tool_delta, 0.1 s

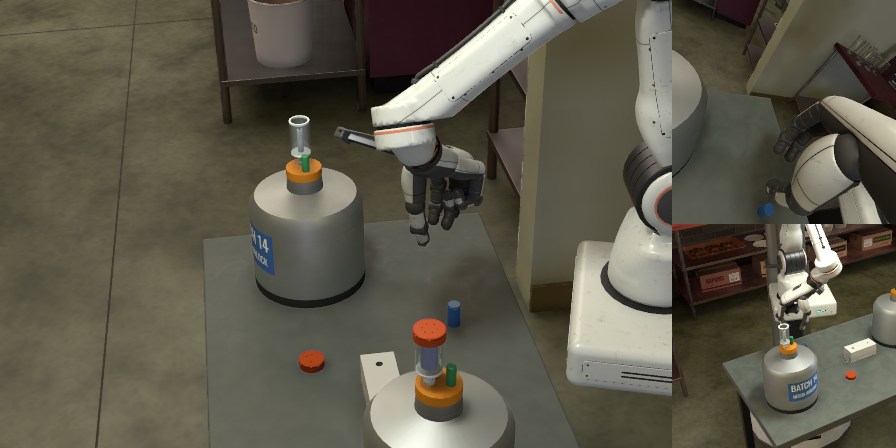R 118 1001 1556, -1 100 2, 53 -1 85, 38, tips 21 37 176, 34 96 178, 9 96 178, -14 57 94, -30 55 85. Base. Camera 1946, -2 54 84, 100 4 0

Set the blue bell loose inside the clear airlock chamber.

R464483533500498511499t500500500i500501500m500500500l500500500
